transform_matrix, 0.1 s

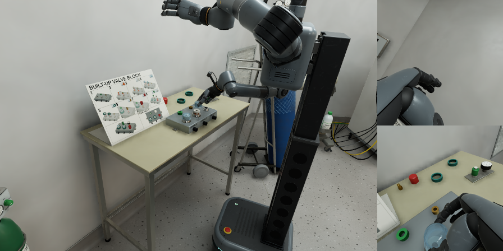R 447 -43 964, 49 44 -76, 36 -89 -28, 25, tips 16 15 123, 26 69 125, 6 45 64, -14 42 56. L 494 166 1439, 74 -64 -21, -67 -67 -32, 96, tips 17 13 122, 29 -106 123, 6 -107 125, -18 -107 121. Base. Camera 31 1163 1493, 32 -82 -47, -92 -39 5
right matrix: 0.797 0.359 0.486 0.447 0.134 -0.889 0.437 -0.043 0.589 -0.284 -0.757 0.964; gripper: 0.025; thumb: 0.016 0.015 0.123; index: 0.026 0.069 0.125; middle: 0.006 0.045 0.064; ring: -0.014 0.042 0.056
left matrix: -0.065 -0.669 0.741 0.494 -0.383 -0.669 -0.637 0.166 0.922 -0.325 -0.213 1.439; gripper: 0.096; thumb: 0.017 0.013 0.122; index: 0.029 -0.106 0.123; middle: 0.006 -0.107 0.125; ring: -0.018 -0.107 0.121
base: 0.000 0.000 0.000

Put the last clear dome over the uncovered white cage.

right matrix: 0.796 0.361 0.485 0.450 0.133 -0.888 0.441 -0.035 0.590 -0.287 -0.755 0.956; gripper: 0.010; thumb: 0.018 0.030 0.122; index: 0.025 0.055 0.121; ring: -0.013 0.042 0.056
left matrix: -0.065 -0.669 0.740 0.494 -0.383 -0.668 -0.638 0.165 0.922 -0.325 -0.213 1.439
